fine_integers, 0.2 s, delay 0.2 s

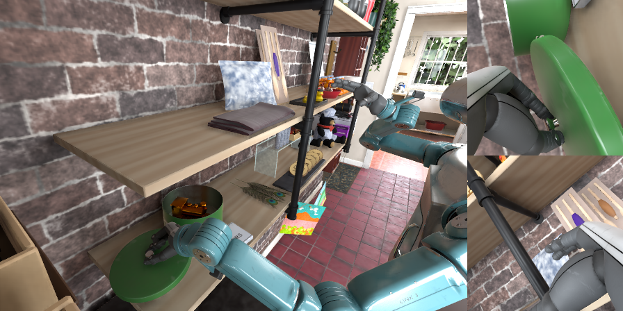R 396 -21 432, 41 91 8, 81 -40 42, 96, tips 15 -12 123, 21 106 124, 4 106 125. L 647 559 62, 54 56 -63, -75 66 -5, 5, tips 16 -32 124, 16 -59 126, 7 -44 65. Camera 232 778 524, 55 -73 -40, -79 -61 3
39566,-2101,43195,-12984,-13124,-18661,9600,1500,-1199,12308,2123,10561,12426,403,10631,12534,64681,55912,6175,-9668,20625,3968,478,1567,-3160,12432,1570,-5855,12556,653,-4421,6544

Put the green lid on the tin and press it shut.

39555,-2118,43194,-12985,-13123,-18661,9600,1500,-1198,12309,2123,10560,12426,403,10630,12534,64817,54859,13531,-8424,20690,3245,0,1586,-4052,12162,1712,-4984,12276,654,-4473,6301
